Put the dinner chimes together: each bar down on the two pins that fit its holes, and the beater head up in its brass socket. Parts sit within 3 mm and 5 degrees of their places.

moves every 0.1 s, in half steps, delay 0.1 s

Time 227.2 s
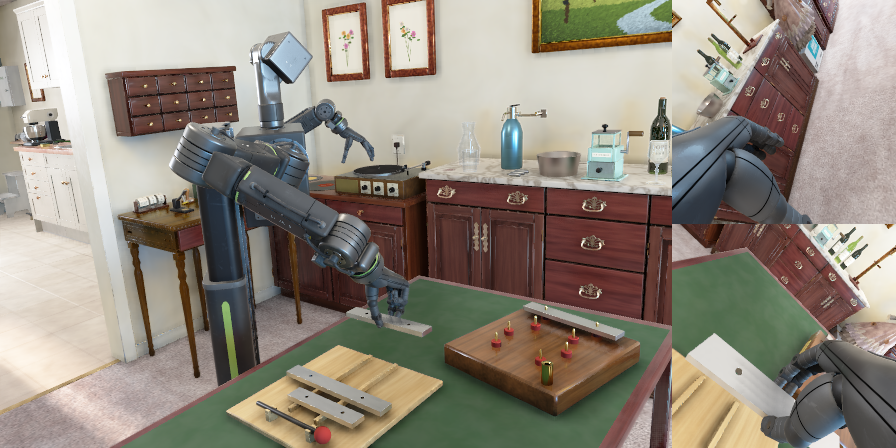C515 R523616494504600497571499571026t513520604i520559605m506560605r491535547l482535543e446536497 L516577739500600500401500490081t513510603i518411604m503410605r489410602l476412586e426567741

R632498495502512502500t502520494i499488497m499492497
R632498493502512502500t502521494m499491497
R632498493502512500500
R634498493502512500500
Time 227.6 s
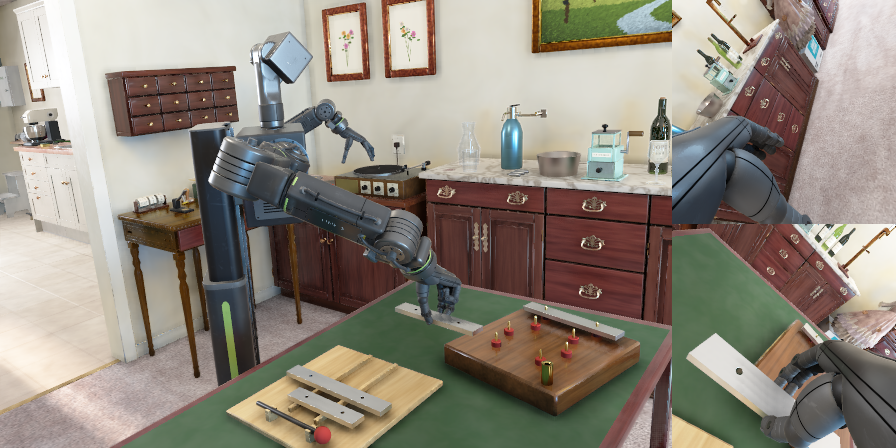C515 R545616493502600499575499566026t513521604i520559605m505560605r491536547l482535542e463543492 L516577739500600500401500490081t513510603i518411604m503410605r489410602l476412586e426567741

R630498493502512500500
R622502494502510500500
R608506495500508500500
R580512497t502520494m500492498
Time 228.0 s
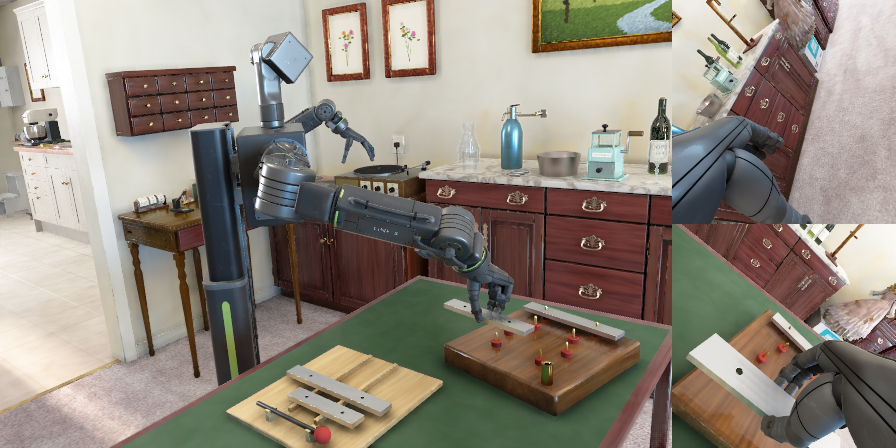C515 R570616491501600501580499560026t513521604i520559605m505560605r491536547l482535542e485556493 L516577739500600500401500490081t513510603i518411604m503410605r489410602l476412586e426567741

R552516499
R524512500
R508506499
Rt502519494i499489497
